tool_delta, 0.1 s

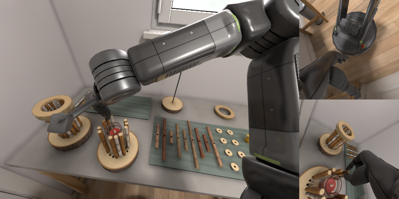R -131 284 239, 7 98 16, -82 -3 56, 1, tips 15 35 124, 16 57 125, 7 45 62, -10 43 56, -22 41 51. L -298 632 -64, -48 88 -4, -88 -48 2, 96, tips 15 12 123, 21 -106 124, 4 -106 125, -13 -107 122, -28 -104 102. Base. Head -24 32. Camera 1271, 5 65 76, 100 -7 0

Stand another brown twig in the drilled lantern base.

R500500502500500500499t501512496i502489496m500500500r500500500l500500500 L500500500 B500500500
